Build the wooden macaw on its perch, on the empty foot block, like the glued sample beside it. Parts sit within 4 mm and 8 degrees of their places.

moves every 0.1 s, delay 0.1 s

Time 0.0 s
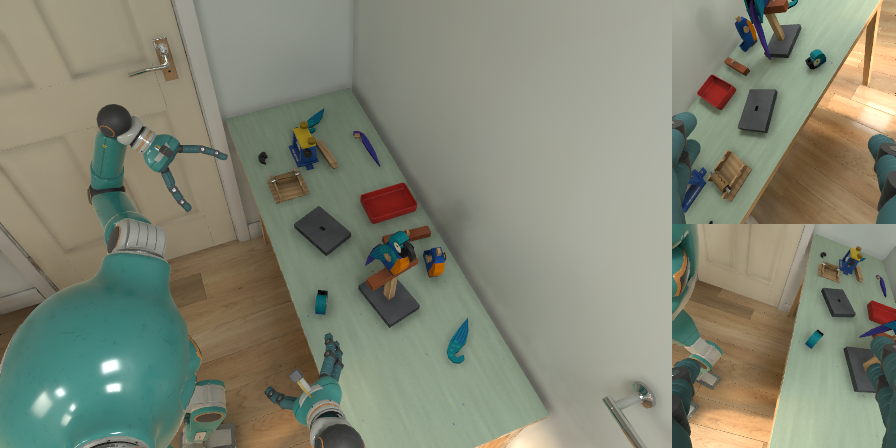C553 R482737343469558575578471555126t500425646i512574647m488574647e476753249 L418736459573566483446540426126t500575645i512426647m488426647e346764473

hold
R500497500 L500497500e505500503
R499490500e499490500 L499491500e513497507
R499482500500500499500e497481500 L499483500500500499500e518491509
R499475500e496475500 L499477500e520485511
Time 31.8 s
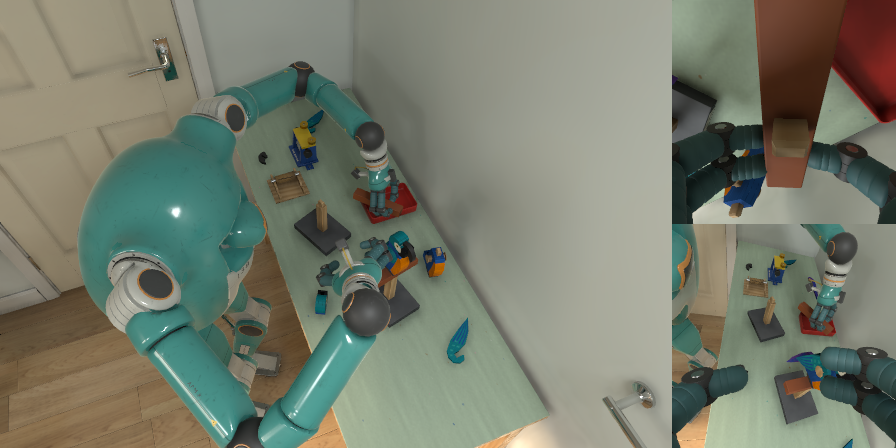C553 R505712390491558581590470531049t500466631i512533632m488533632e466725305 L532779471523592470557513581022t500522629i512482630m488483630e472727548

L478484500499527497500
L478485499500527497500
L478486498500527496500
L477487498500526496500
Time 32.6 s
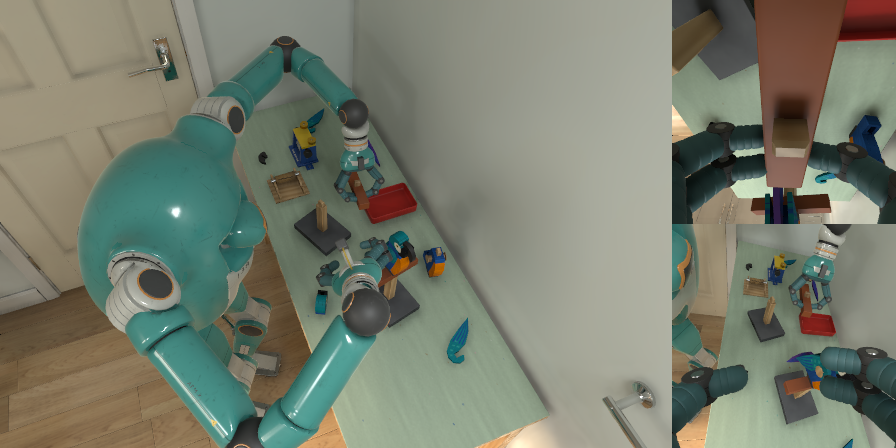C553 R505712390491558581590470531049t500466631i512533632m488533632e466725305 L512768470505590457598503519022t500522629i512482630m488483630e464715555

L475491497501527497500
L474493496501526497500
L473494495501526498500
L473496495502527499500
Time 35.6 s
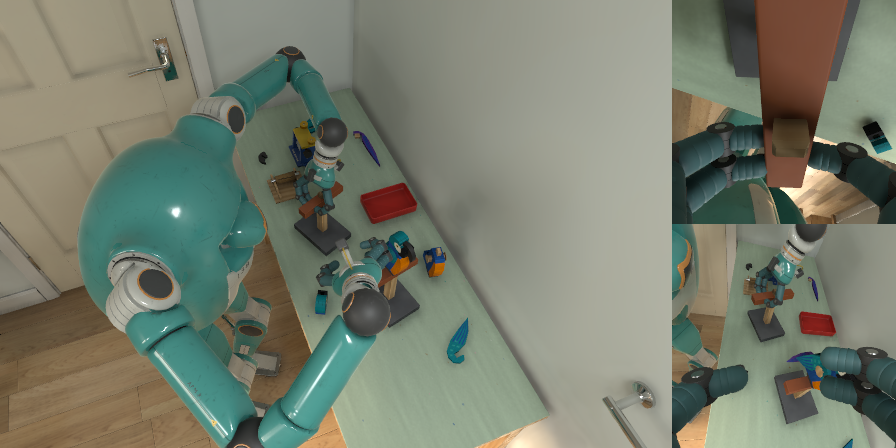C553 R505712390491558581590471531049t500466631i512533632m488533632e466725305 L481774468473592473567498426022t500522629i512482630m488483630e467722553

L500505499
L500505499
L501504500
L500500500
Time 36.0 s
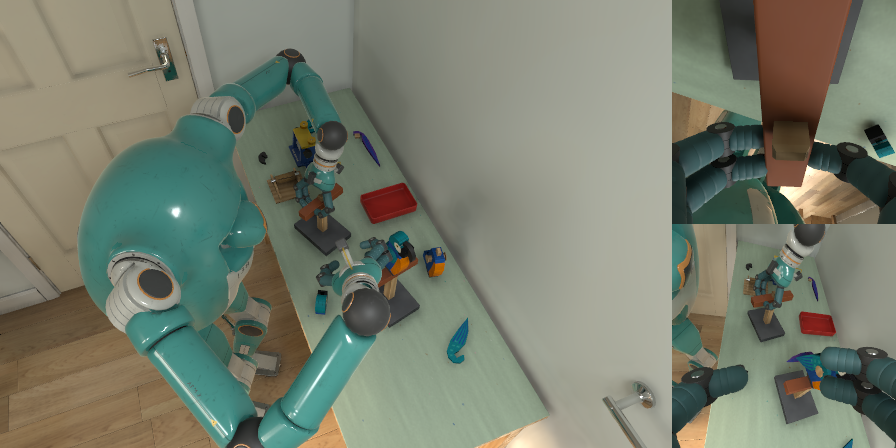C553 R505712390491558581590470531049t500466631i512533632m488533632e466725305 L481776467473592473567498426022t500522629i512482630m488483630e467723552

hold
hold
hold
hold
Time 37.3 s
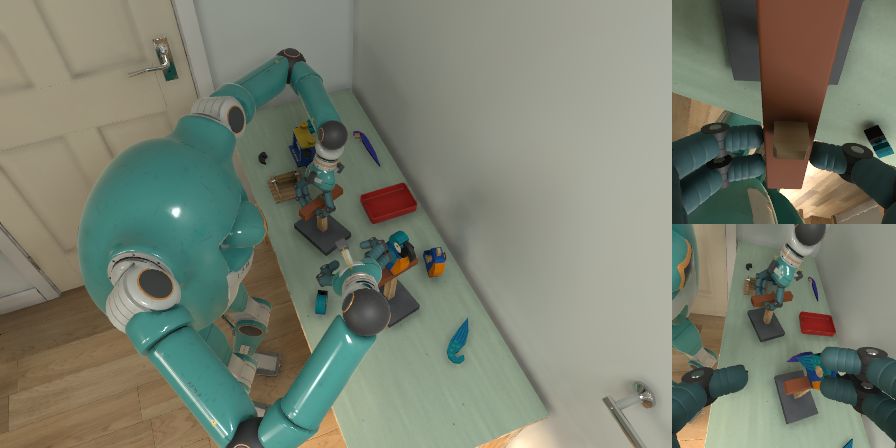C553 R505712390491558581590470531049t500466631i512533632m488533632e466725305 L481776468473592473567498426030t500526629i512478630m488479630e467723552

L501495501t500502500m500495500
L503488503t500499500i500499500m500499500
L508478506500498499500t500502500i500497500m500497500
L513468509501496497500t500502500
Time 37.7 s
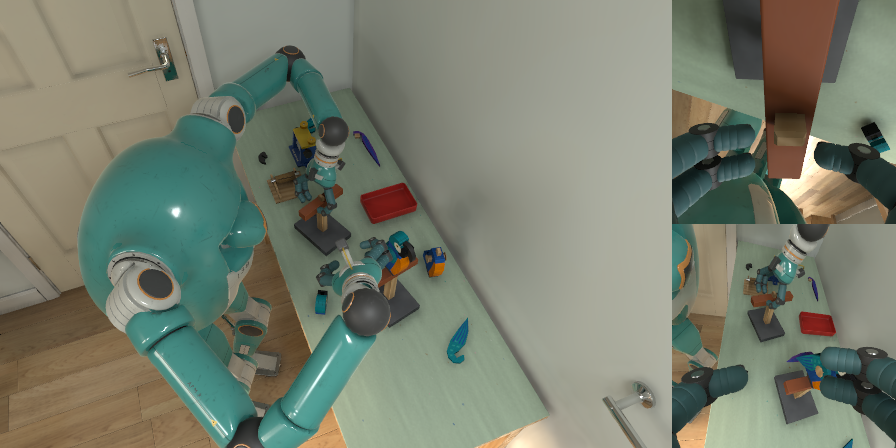C553 R505712390491558581590470531049t500466631i512533632m488533632e466725305 L482772468473592473567498426039t500529629i512473630m488472630e467721553

L522466507502493495500m500498500
L532471503503490494500
L543481497503487493500
L552491492503484492500
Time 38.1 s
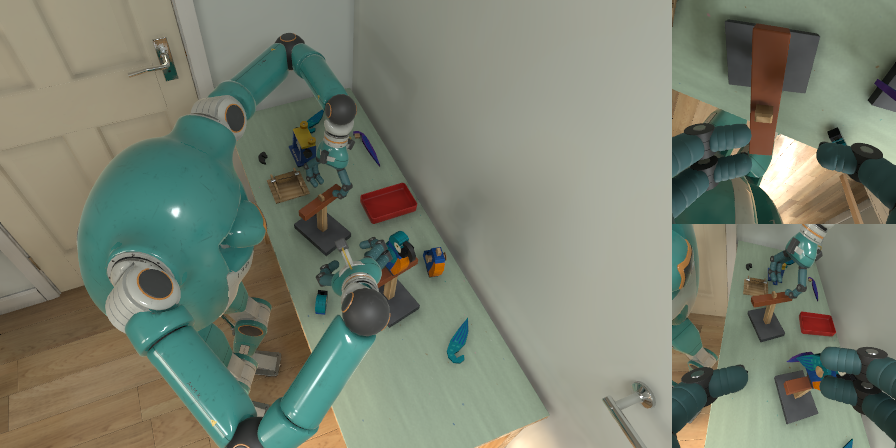C553 R505712390491558581590470531049t500466631i512533632m488533632e466725305 L494759471484595474576495435044t500531629i512470630m488470631e468712553

L555502486504481492500
L555508482505480493500
L554512479505479495500
L553515477504479497500
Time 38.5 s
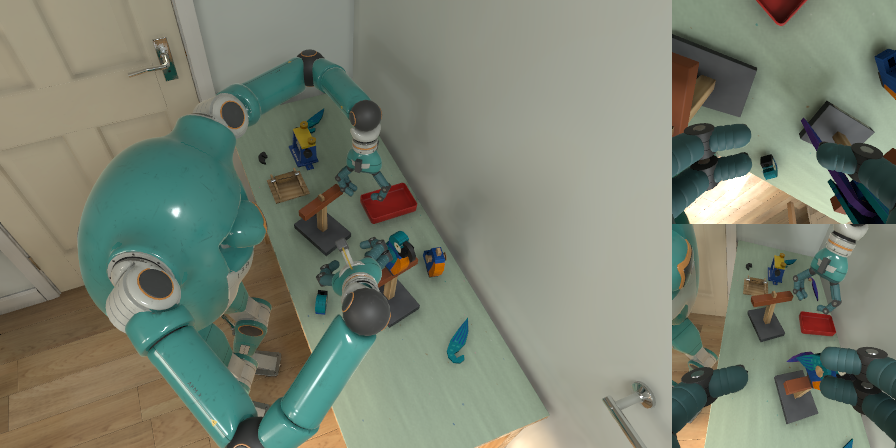C553 R505712390491558581590471531049t500466631i512533632m488533632e466725305 L521761463502598479592490462044t500531629i512470630m488470631e485720540

L552517475505479499500
L551517474506479500500
L551518472506480501500
L550518471506482503500
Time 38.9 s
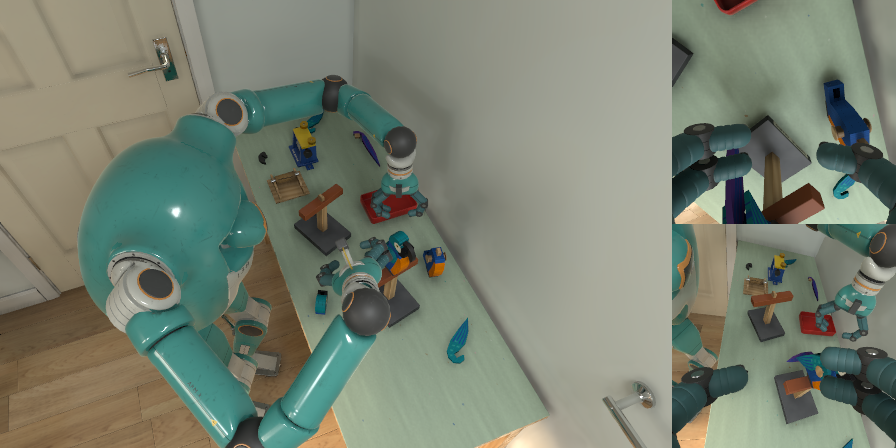C553 R505712390491558581590471531049t500466631i512533632m488533632e466725305 L541767453506599487599493488044t500531629i512470630m488470631e497725526

L546517472506484504500
L542516473506486503500
L533516479505490502500
L522514485504493502500
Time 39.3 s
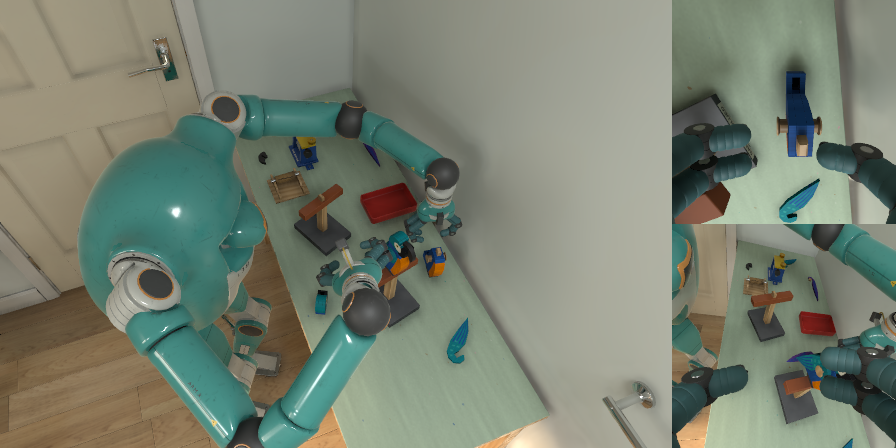C553 R505712390491558581590471531049t500466631i512533632m488533632e466725305 L560774440501600497600499510044t500531629i512470630m488470631e508725501

L512514492502496501500
L504513497
L500509500
hold
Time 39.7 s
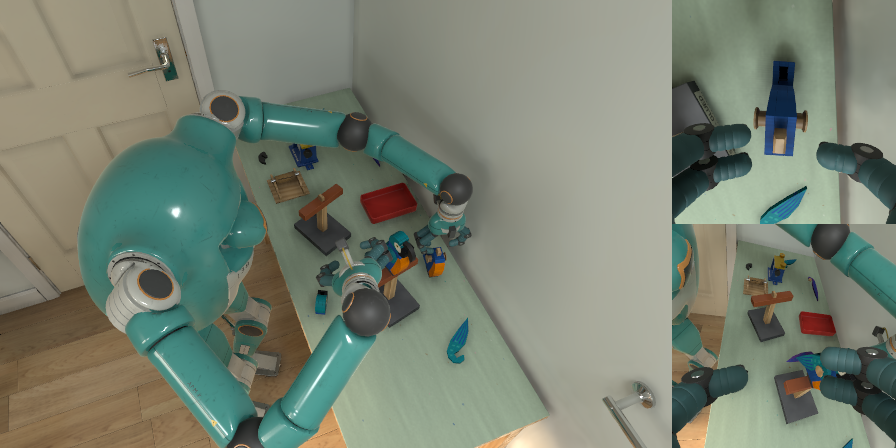C553 R505712390491558581590471531049t500466631i512533632m488533632e466725305 L565780437500600500599500515044t500531629i512470630m488470631e511725490

hold
hold
hold
L499508499
L498515498501501500500t500495500i500504500m500504500
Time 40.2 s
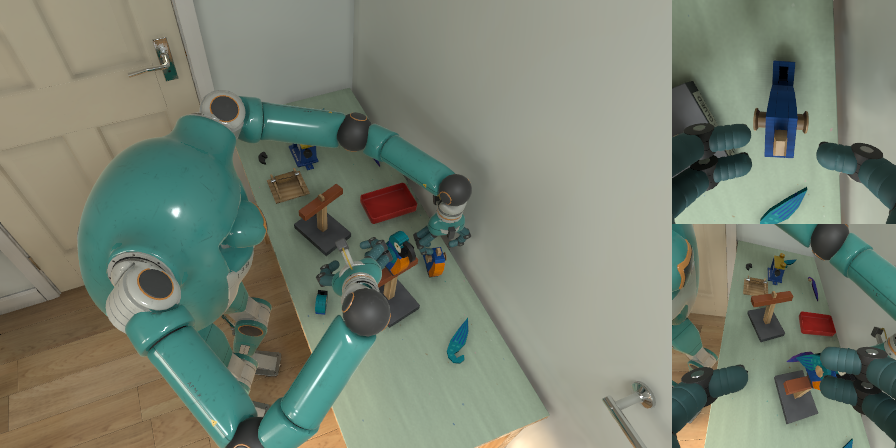C553 R505712390491558581590470531049t500466631i512533632m488533632e466725305 L565780437500600499599500515044t500531629i512470630m488470631e510726490

L498517497501502500500m500505500
L499515497t500494500i500505500m500505500
L500512499i500504500m500505500
L500508500i500504500m500505500
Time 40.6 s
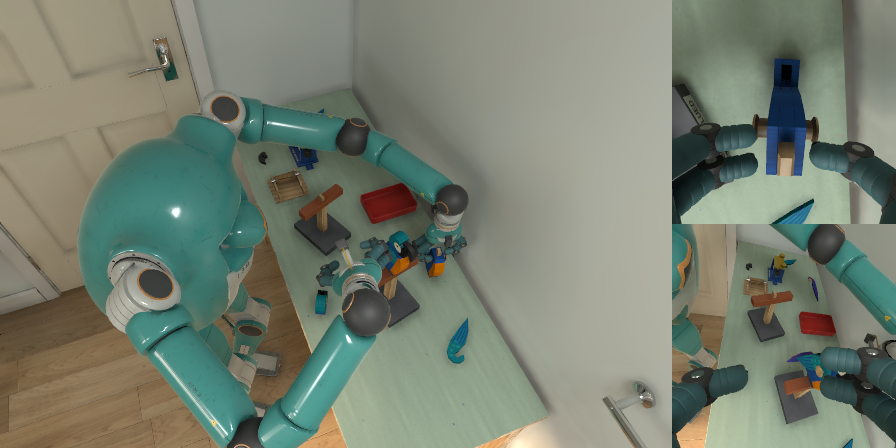C553 R505712390491558581590471531049t500466631i512533632m488533632e466725305 L564787436500600500599500513033t500525629i512475630m488475630e510729489

Lt500498500i500504500m500505500
Lt500498500i500504500m500505500
Lt500497500i500504500m500505500
L500500500t500497500i500504500m500505500
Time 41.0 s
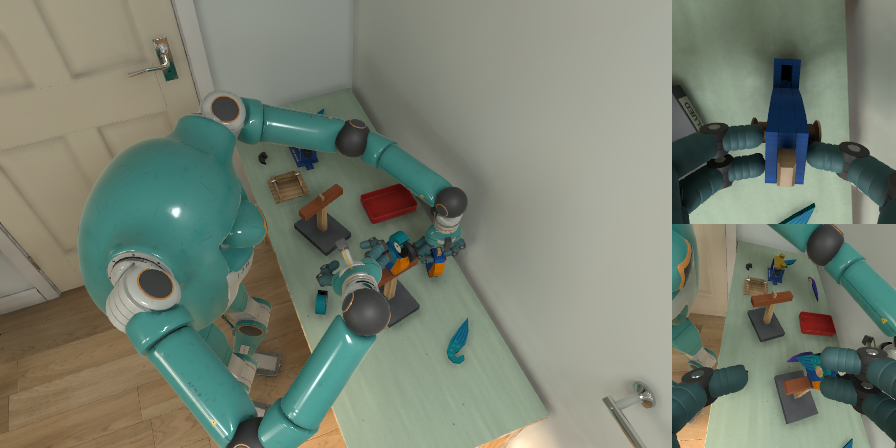C553 R505712390491558581590470531049t500466631i512533632m488533632e466725305 L564789436500600500599500513026t500523629i512479630m488481631e509729488

Lt500501500i500504501m500499500
Li500504501m500499500
Lt500495498i500503499m500505498
Lt500489495i500506496m500510496
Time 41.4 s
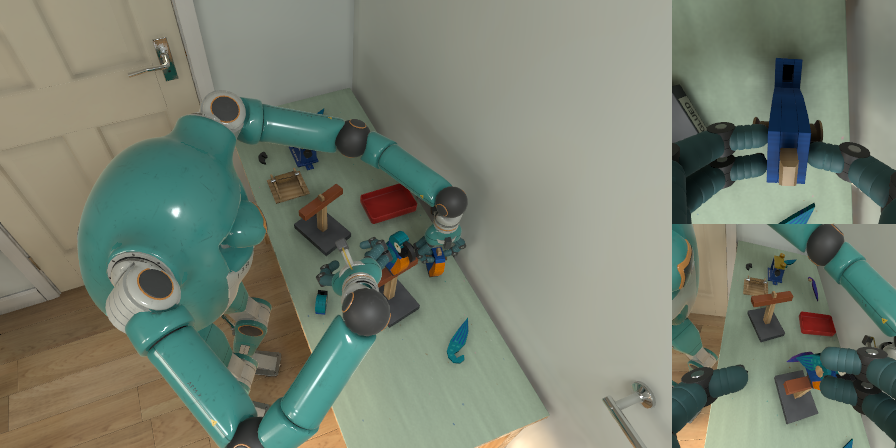C553 R505712390491558581590470531049t500466631i512533632m488533632e466725305 L564789436500600500599500513024t500523630i512483631m488481631e509729488

L500499500t500485492i500509494m500512494
L500494500t500487493
L500487500500501500500t500486494i500510495m500512495
L498478501498506498500
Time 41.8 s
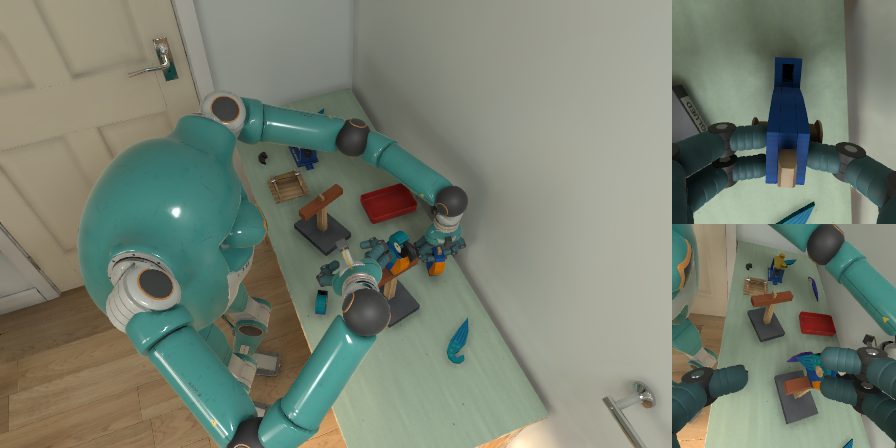C553 R505712390491558581590471531049t500466631i512533632m488533632e466725305 L564787436500600500599500513020t500521629i512483630m488483630e510729489

L495472503496512495500t500486493
L492470505495517492500
L490470506495521491500
L490471506496523490500
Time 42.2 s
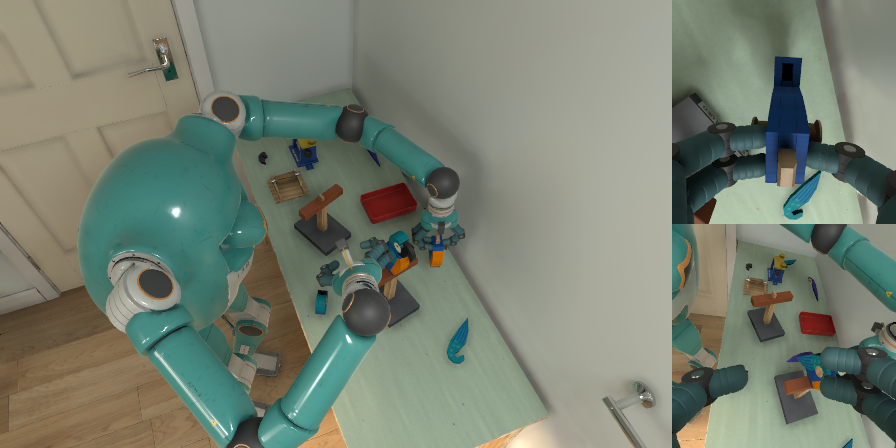C553 R505712390491558581590470531049t500466631i512533632m488533632e466725305 L561775438509599493599491493020t500520629i512483630m488483631e509726498

L490472505497523490500
L490473505498523491500
L490472506499523491500
L490470507501523491500
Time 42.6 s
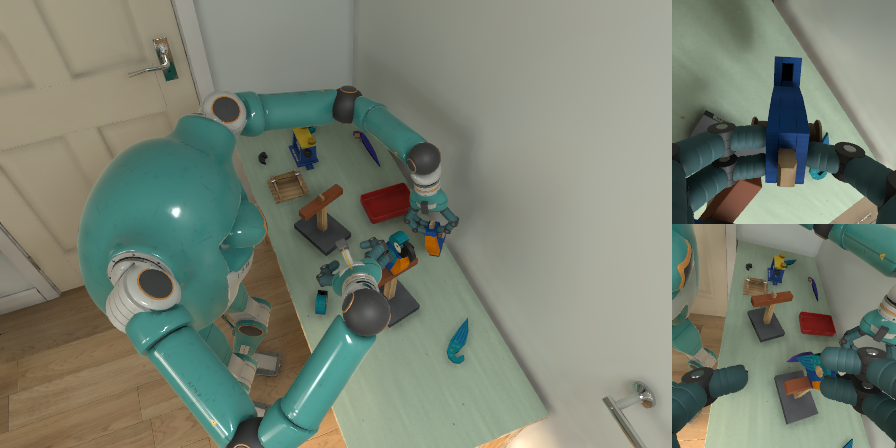C553 R505712390491558581590470531049t500466631i512533632m488533632e466725305 L557763440520597484588475460020t500520629i512483630m488483631e506722511

L489469506502522492500
L489471505502519494500
L490475505502514495500
L494486503501508498500
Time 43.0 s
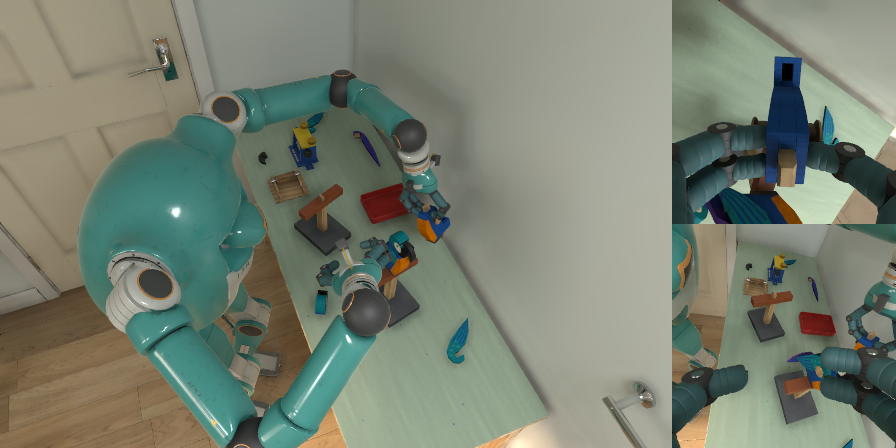C553 R505712390491558581590470531049t500466631i512533632m488533632e466725305 L552750443526594479568467435020t500520629i512483630m488483631e503716519

hold
hold
hold
B499501500
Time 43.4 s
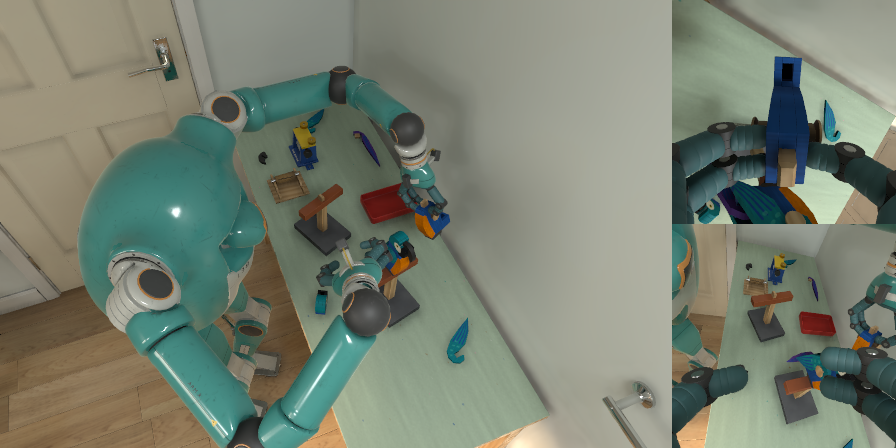C553 R505712390491558581590471531049t500466631i512533632m488533632e466725305 L551748443526594478565466431020t500520629i512483630m488483631e502714520

B493505500
B483512500
B472521501
B464526501
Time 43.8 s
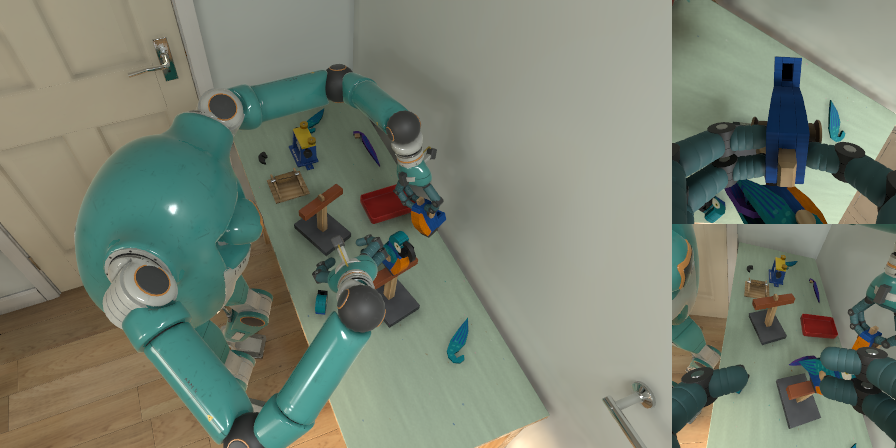C553 R502712393491558581591471531049t500466631i512533632m488533632e463725308 L548748447525594479565467431020t500520629i512483630m488483631e500714523

Lt500487493i500511494m500513493 B461528501
B465525501
B473519501
B485511501
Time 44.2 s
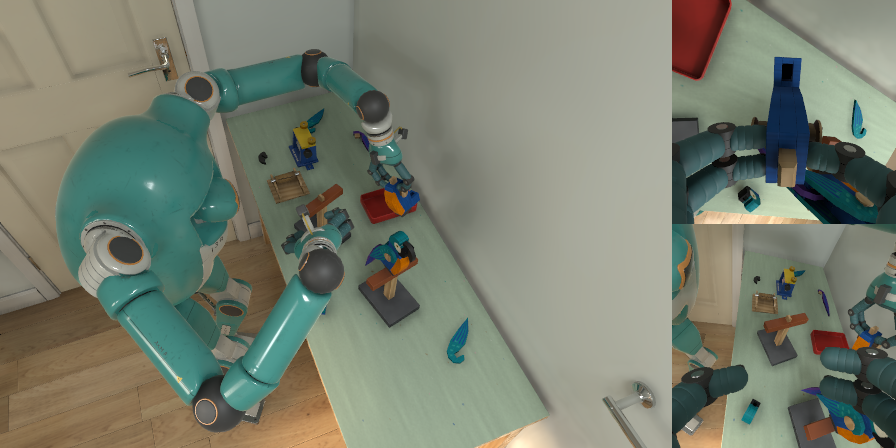C553 R486711409491558581590470531049t500466631i512533632m488533632e450725322 L533747463526594478565466432020t500520629i512483630m488483630e485714538

hold
hold
hold
hold
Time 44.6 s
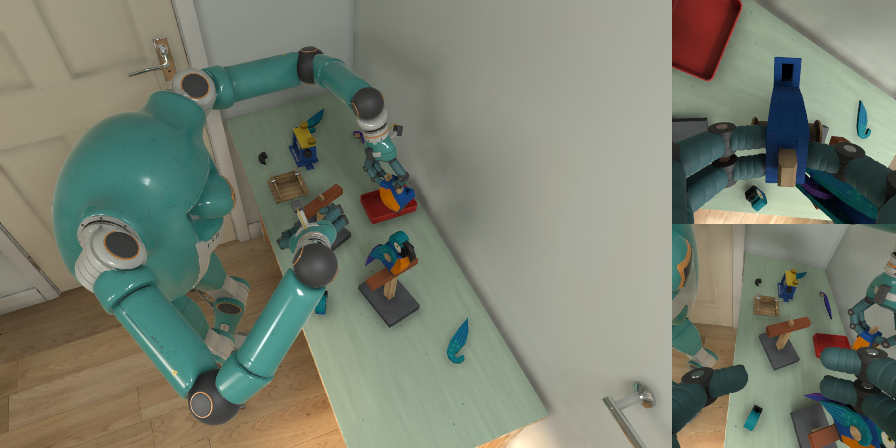C553 R485712410491558581590471531049t500466631i512533632m488533632e446725326 L532748464526594478565467432020t500520629i512483630m488483630e482714541

hold
hold
hold
hold
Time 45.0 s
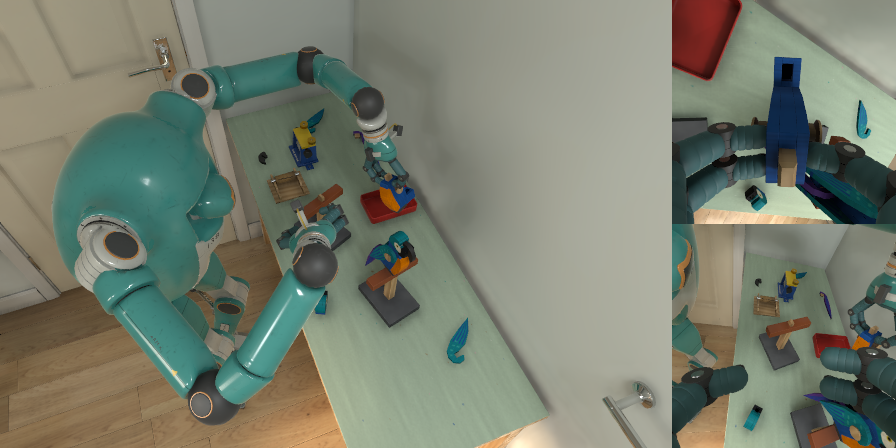C553 R485712410491558581590470531049t500466631i512533632m488533632e447725325 L531748464526594478565466432020t500520629i512483630m488483630e482714541

L500499500
hold
L495499501501503499500
L484498504502509497500
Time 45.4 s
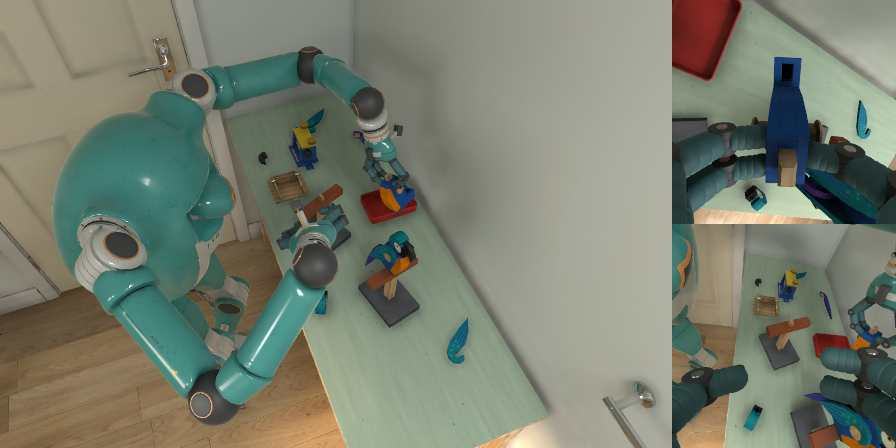C553 R485712410491558581590470531049t500466631i512533632m488533632e447725325 L531747464526594478565467431020t500520629i512483630m488483630e482714541

L475495507503515495500
L471492508505520494500
L471491507506523495500
L473491506507524496500
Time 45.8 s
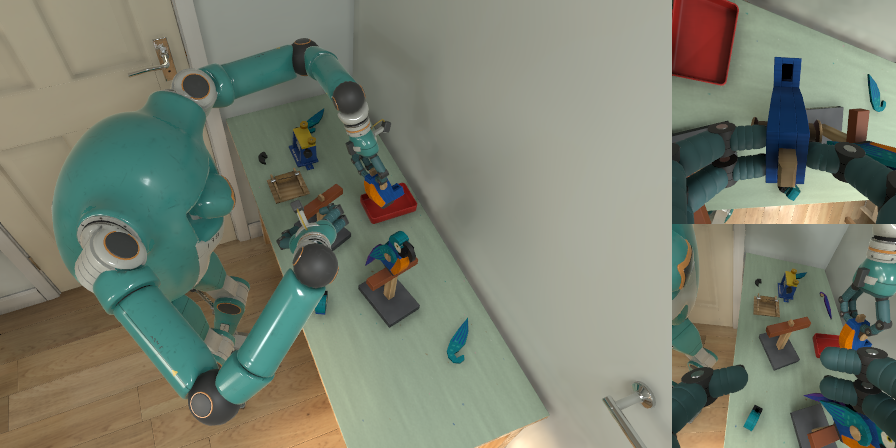C553 R485712410491558581590470531049t500466631i512533632m488533632e447725325 L520745467528593477542467416020t500520629i512483630m488483630e478712547

L474491505508525496500
L476490504509525497500
L477490503509525498500
L477490503509524499500
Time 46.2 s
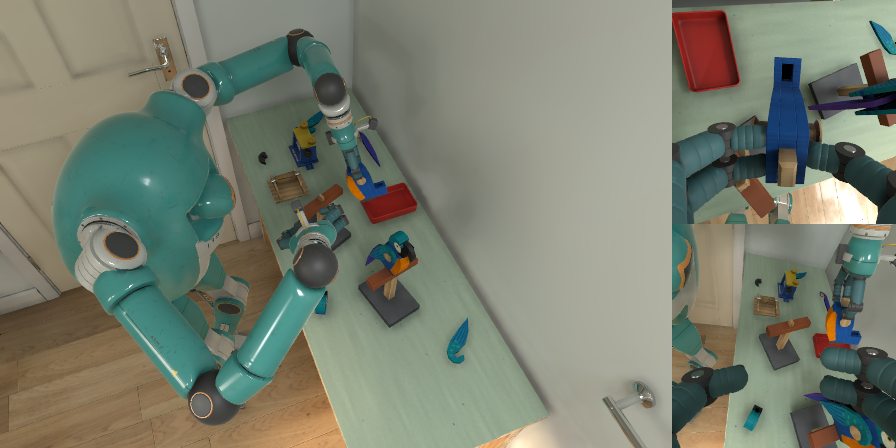C553 R485712410491558581590471531049t500466631i512533632m488533632e447725325 L509741470525594479506476403020t500520629i512483630m488483630e475708552

L478491503509524501500
L478491503510524502500
L478492503510524503500
L477493502509524504500
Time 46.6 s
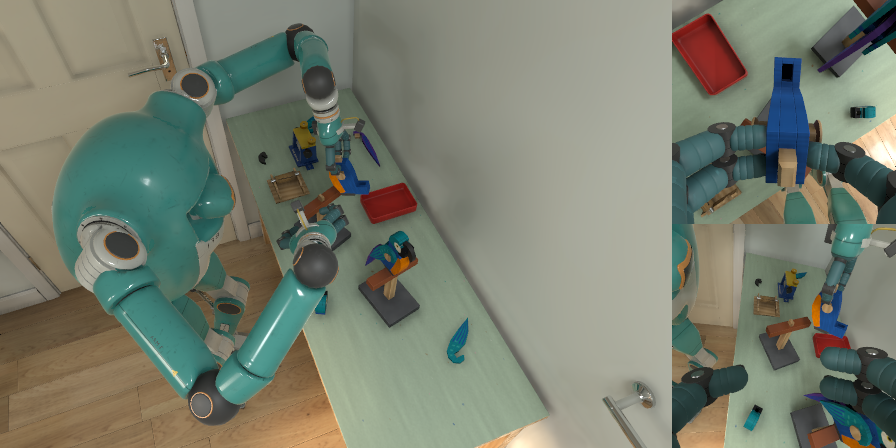C553 R485712410491558581590471531049t500466631i512533632m488533632e447725325 L499737472518597484469490405020t500520629i512483630m488483630e475704552

L477495502509524506500e505491493
L477498502509523507500e504486495
L480504502508521507500e503489495
L487513501506517506500e502495496
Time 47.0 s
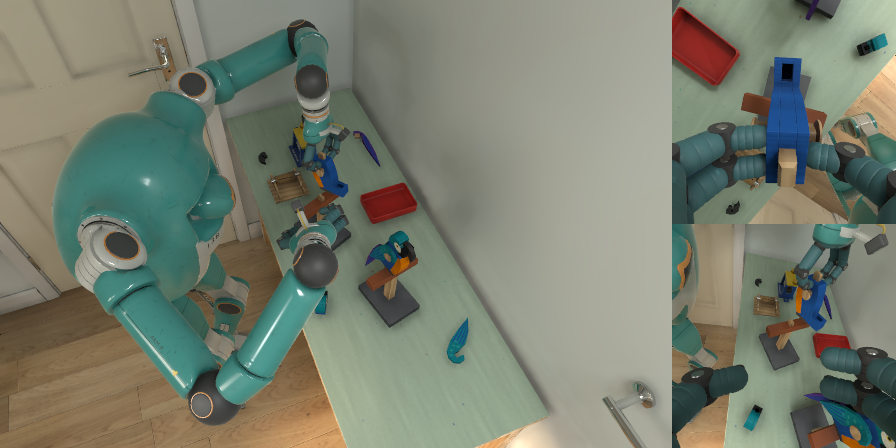C553 R485712410491558581590471531049t500466631i512533632m488533632e447725325 L489736473506600494438499422020t500520629i512483630m488483630e477700549

L493517500504512504500e502499497
L497516501e501503500
L500510501500501501500e500504501
L500504500e499502501
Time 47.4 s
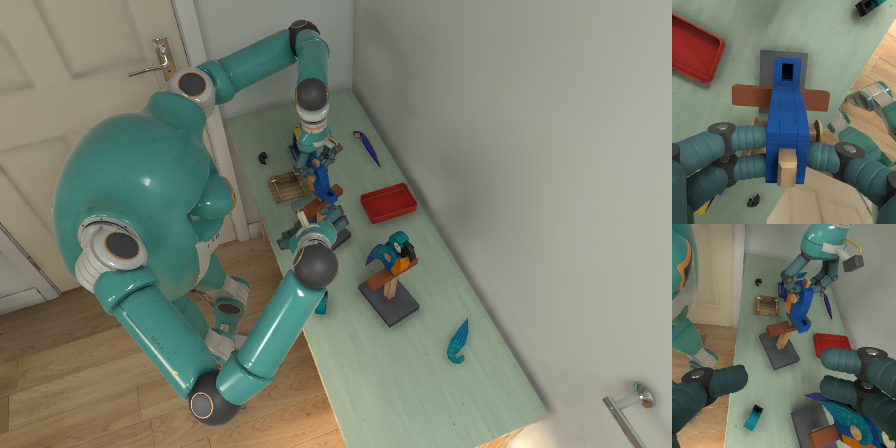C553 R485712410491558581590471531049t500466631i512533632m488533632e447726325 L485743474500600498427499432020t500520629i512483630m488483630e478699548

hold
L500500500
hold
hold
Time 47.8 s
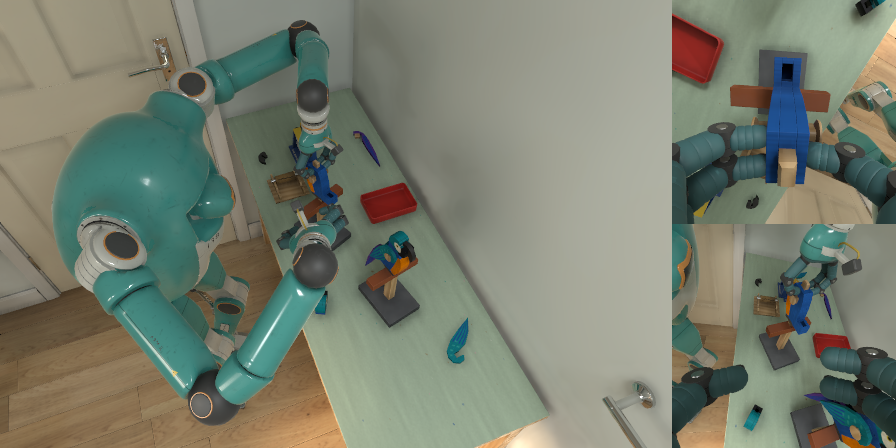C553 R485712410491558581590471531049t500466631i512533632m488533632e447725325 L485743474500600498427498432020t500520629i512483630m488483630e477700549

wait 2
L500501501
L501503502501501500500
L501504502
L501503502500501501500
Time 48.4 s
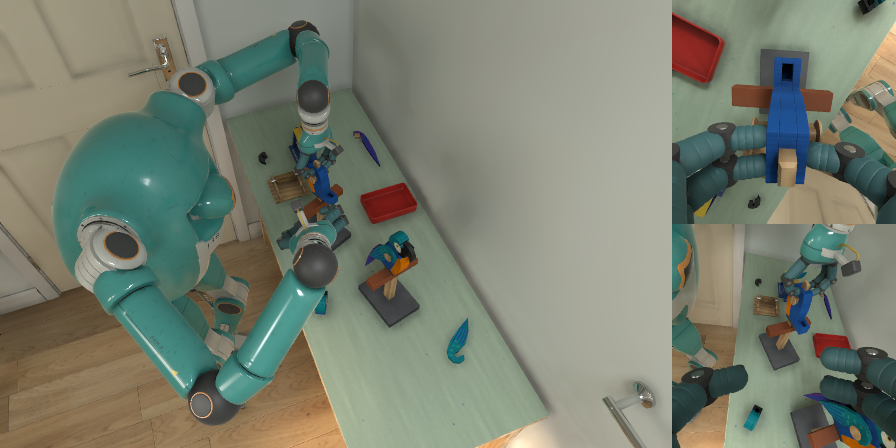C553 R485712410491558581590471531049t500466631i512533632m488533632e447725325 L486744474500600499427499432020t500520629i512483630m488483630e477700549

L501503502500501501500
L501504502
L501504501
L500503500
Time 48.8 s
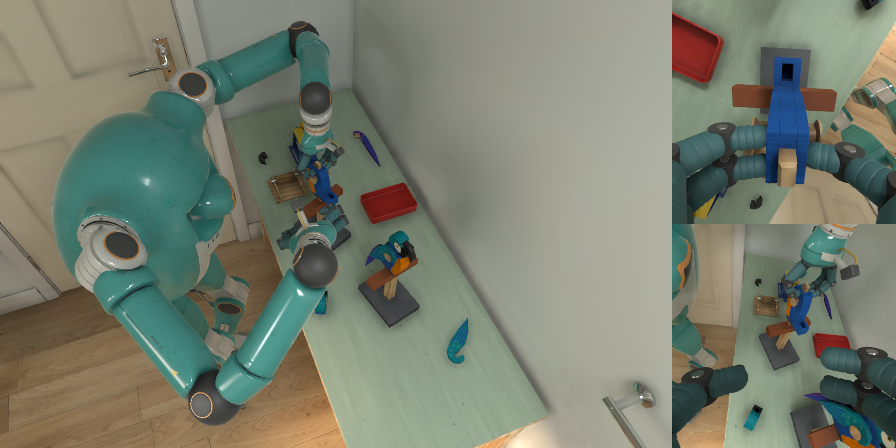C553 R485712410491558581590470531049t500466631i512533632m488533632e447725325 L486746475499600499426498433020t500520629i512483630m488483630e477701549

L500503500
L500504500
L500505500
L500505500
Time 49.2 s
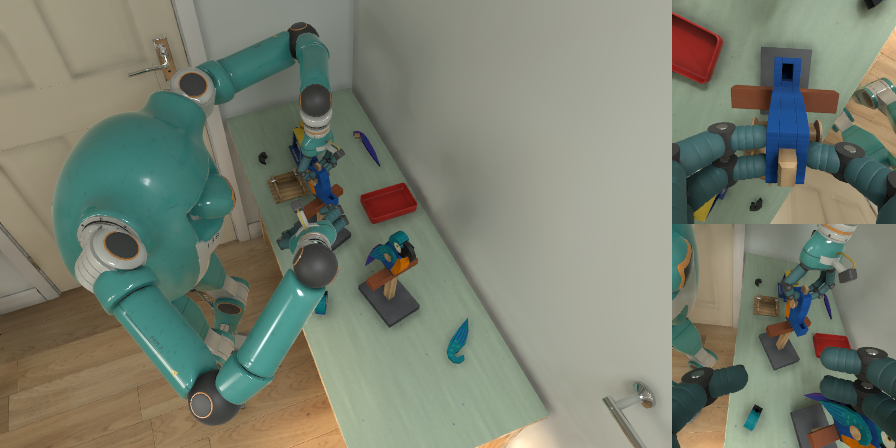C553 R485712410491558581590470531049t500466631i512533632m488533632e447725325 L486748475499600499426498433020t500520629i512483630m488483630e477702550

L500504500
L500505499
L501505499t500487494i500512493m500513494
L501505500
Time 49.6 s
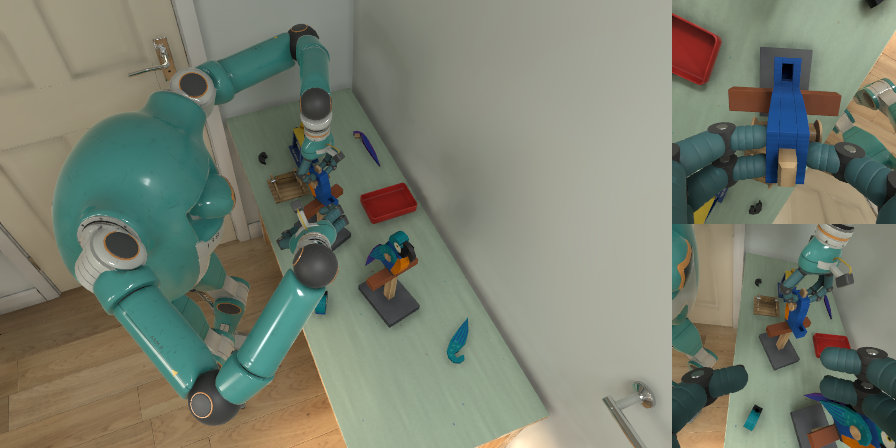C553 R485712410491558581590470531049t500466631i512533632m488533632e447725325 L486750475499600499426498433020t500520629i512483630m488483630e477703550

hold
L500499500
hold
L500500500
hold
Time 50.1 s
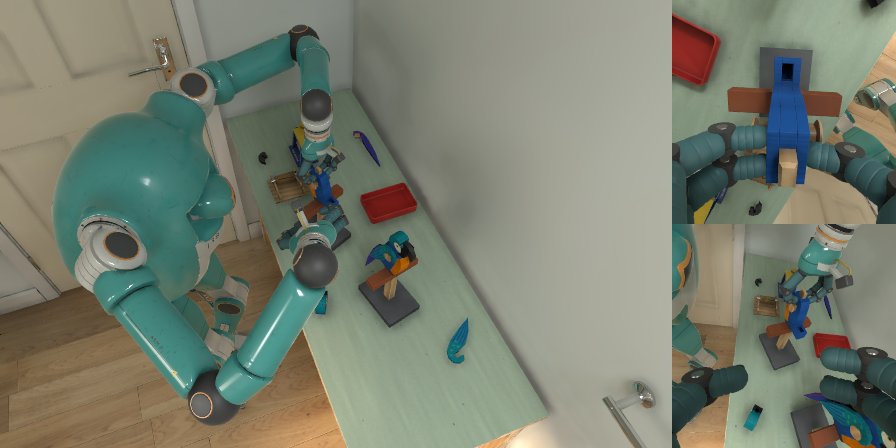C553 R485712410491558581590471531049t500466631i512533632m488533632e447725325 L487751475499600499426498433020t500521629i512483630m488483630e477703550

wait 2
Lt500490496i500509496m500510496
L500499500t500497499i500503499m500504499
Lt500501500i500499500m500499500
Lt500502500i500498500m500498500
Lt500503499i500497499m500497499
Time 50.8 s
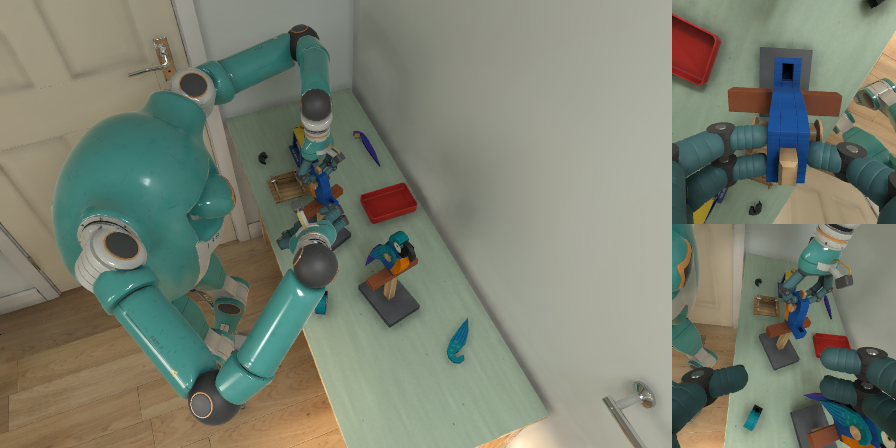C553 R485712410491558581590470531049t500466631i512533632m488533632e447725325 L486750475499600499426498433023t500522630i512482631m488482631e477703550

Lt500504500i500496500m500496500
Lt500506500i500493500m500492500
L500495500t500503500m500494500
L500488500t500499500i500498500m500498500
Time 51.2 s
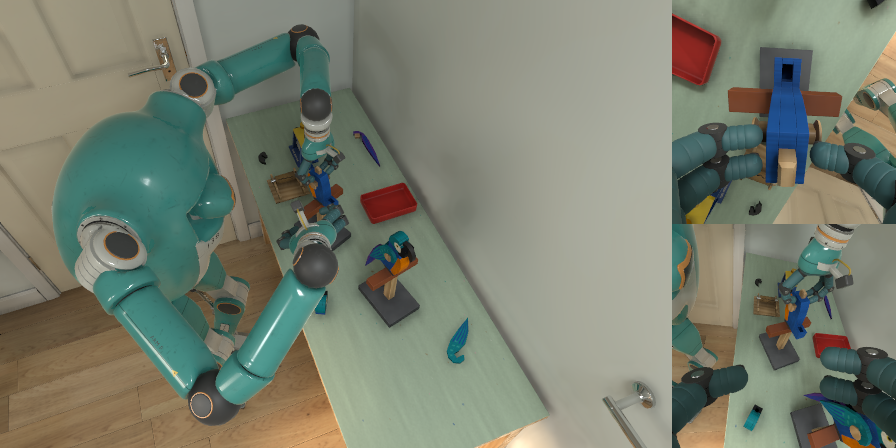C553 R485712410491558581590471531049t500466631i512533632m488533632e447725325 L486750475499600499426498433034t500527630i512476630m488476631e477703550

L501478501t500502500i500496500m500496500
L502470503
L506470509501499499500
L511476518502496498500e490481509
